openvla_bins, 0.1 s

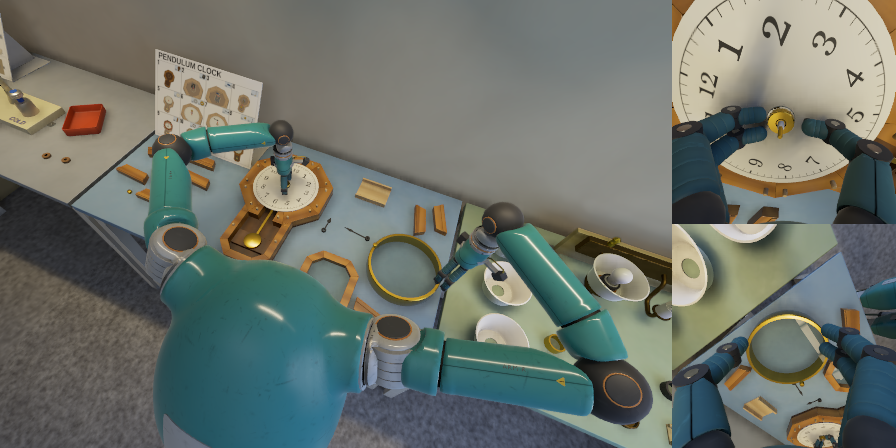R 303 125 804, -8 56 82, -81 44 -38, 80, tips 0 -49 145, 12 48 146, -12 48 146. L -178 -139 1127, -7 55 83, 3 83 -55, 34, tips 0 26 130, 12 -25 130, -12 -25 131. Base. Camera 907, 7 -56 -82

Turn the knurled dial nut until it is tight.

128 128 128 128 128 128 162 128 128 128 128 128 128 128 128 128 128 128 128 132 104 92 69 128 128 128 128 128 128 128 128 128 128 128 128
